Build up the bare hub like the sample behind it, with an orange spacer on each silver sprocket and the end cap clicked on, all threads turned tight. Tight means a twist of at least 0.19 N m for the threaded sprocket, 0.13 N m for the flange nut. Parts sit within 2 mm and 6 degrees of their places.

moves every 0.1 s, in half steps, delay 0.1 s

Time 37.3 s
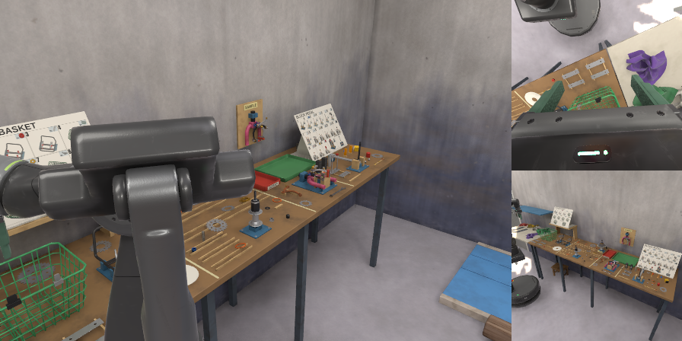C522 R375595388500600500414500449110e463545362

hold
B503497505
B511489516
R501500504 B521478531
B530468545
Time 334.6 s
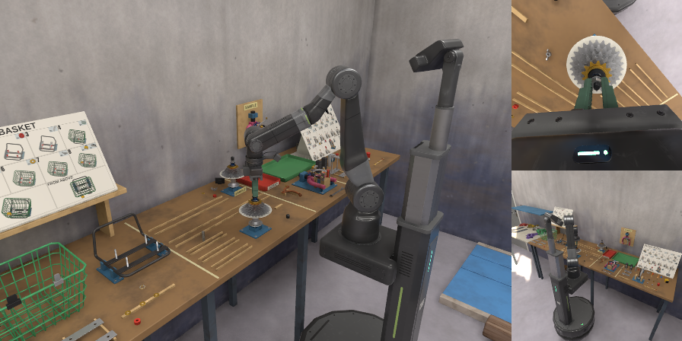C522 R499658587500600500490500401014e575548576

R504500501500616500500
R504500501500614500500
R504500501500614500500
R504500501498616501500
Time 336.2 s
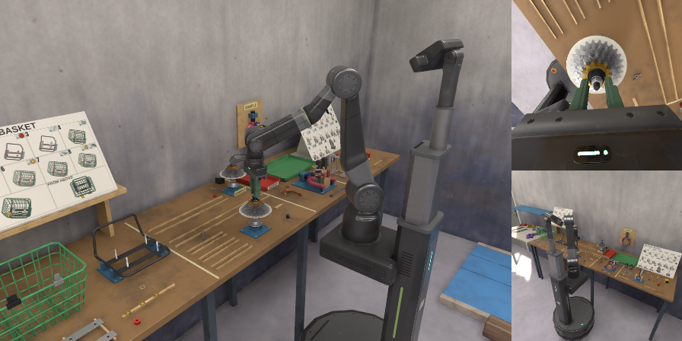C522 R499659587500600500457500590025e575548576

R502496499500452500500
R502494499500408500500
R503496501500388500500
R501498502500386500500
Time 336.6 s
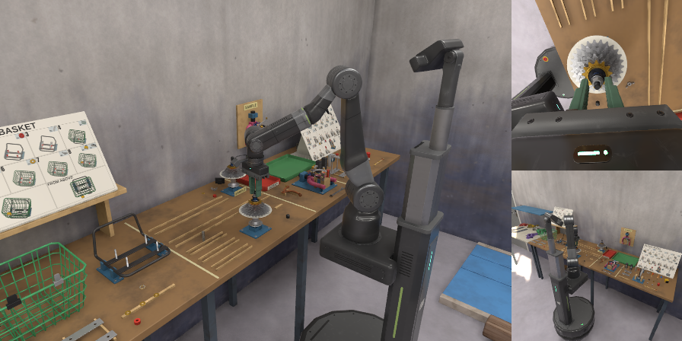C522 R499658587500600500421500561025e575548576

R501498502500386500500
R502498499500384500500
R502500499500384500500
R503500501500384500500
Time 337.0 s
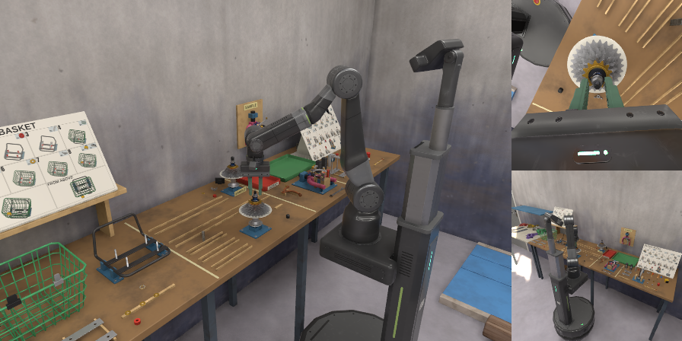C522 R499658587500600500402500479025e575548576

R501500502499384498500
R501498502499386498500
R500498500500386500500
R502498499500384500500
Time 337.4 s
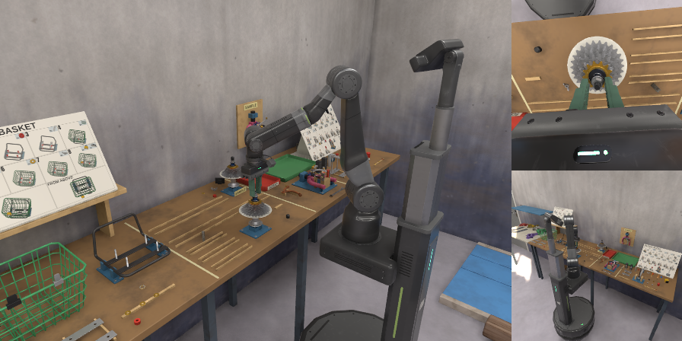C522 R499658587501600500453500412025e575548576

R502500499500384500500
R503500501498386501500
R503500501500386500500
R503498501500384500500
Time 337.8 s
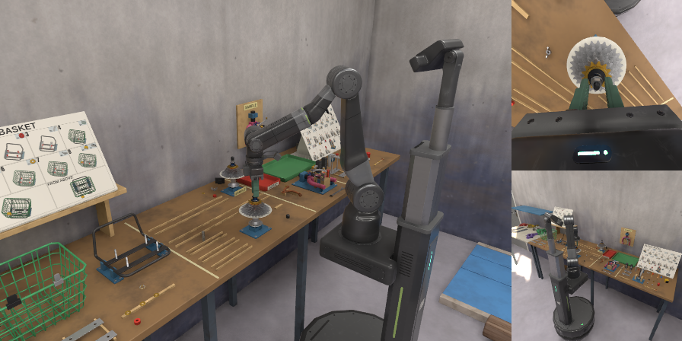C522 R499658587500600500538500407025e575548576

R502498499500384500500
R501498502500386500500
R501500502500386500500
R502500499500384500500
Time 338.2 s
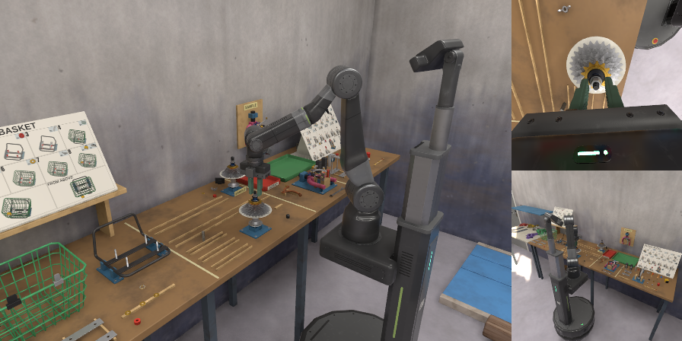C522 R499658587500600500595500469025e575548576

R502500499498384501500
R503498501498384501500
R501498502500386500500
R501500502501394502500
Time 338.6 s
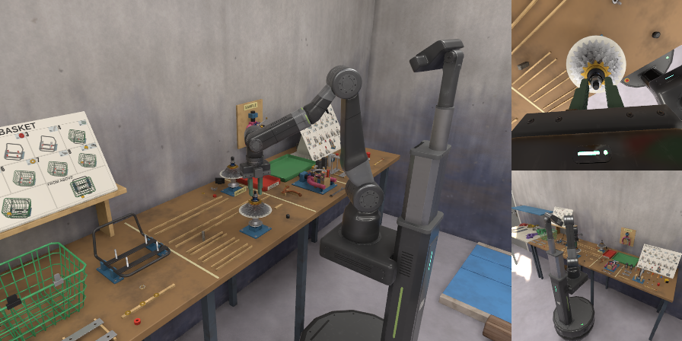C522 R499658587501600500584500553025e575548576

R502502499501432502500
R502502499500476500481
R503502501
hold
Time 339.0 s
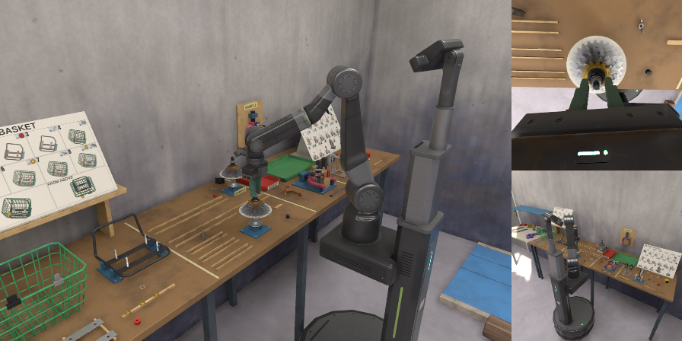C522 R499658587500600500556500583025e575548576

hold
hold
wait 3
R503500501500548500500
R503500501500598500500
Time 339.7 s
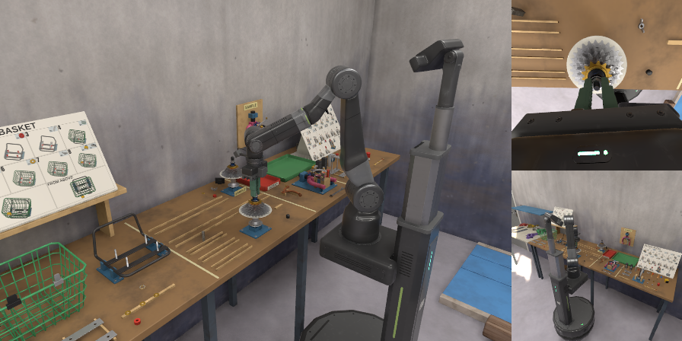C522 R499659587500600500560500580014e575548576

R503500501500614500500
R503500501500614500500
R503500501500616500500
R503500503500616500500
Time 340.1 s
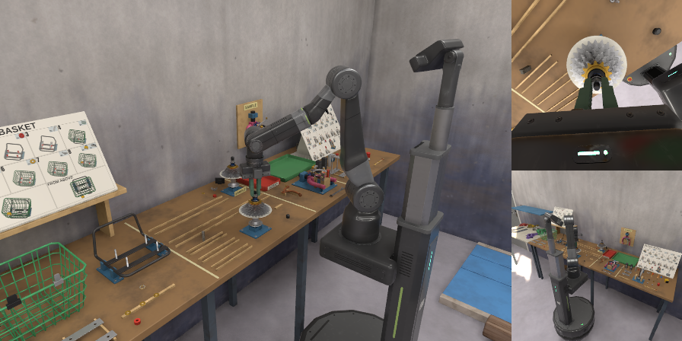C522 R499659587500600500600500507014e575548576

R503500503500616500500
R505500502500616500500
R505500502500614500500
R505500502499614498500
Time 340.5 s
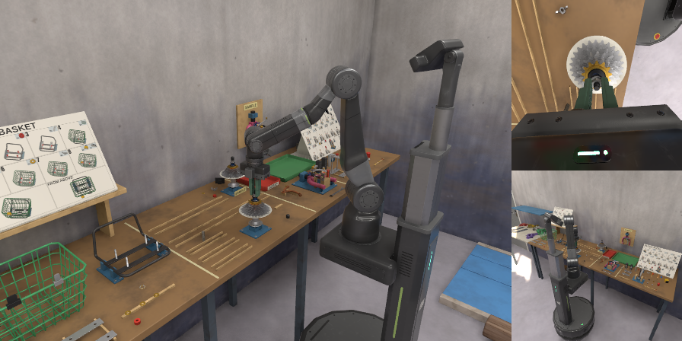C522 R499659587500600500569500428014e575548576

R505500502499616498500
R504500501499616498500
R504500501499614498500
R504500501500614500500
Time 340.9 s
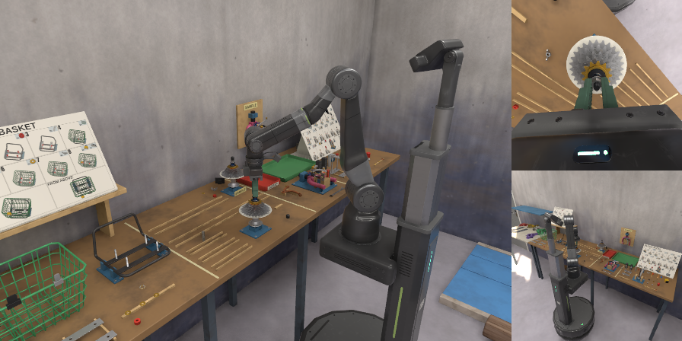C522 R499659587500600500490500401014e575548576

R504500501500616500500
R504500501499616498500
R504500501499616498500
R504500501500616500500
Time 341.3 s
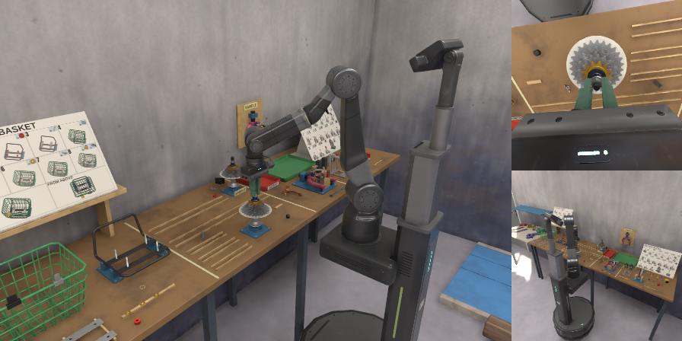C522 R499659587500600500417500444014e574548576

R504500501500614500500
R504500501500614500500
R504500501500616500500
R504500501500616500500
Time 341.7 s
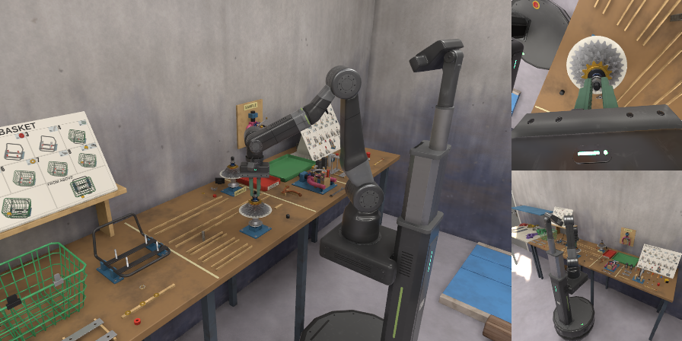C522 R499659587500600500404500527014e574548576

R504500501500616500500
R503500501500608500511
R503500501500566500500
R503500501500524500500
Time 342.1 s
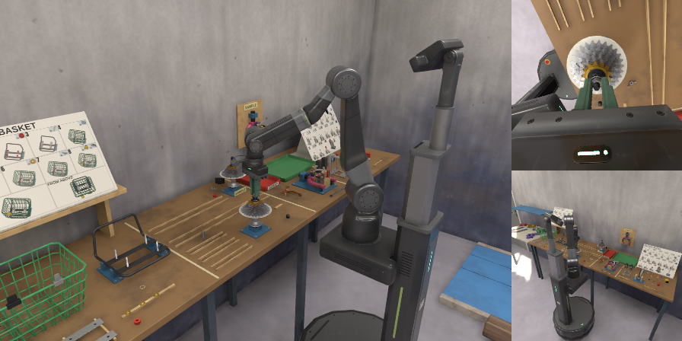C522 R499659587500600500453500588014e574548576

hold
hold
hold
R502498499500490500500
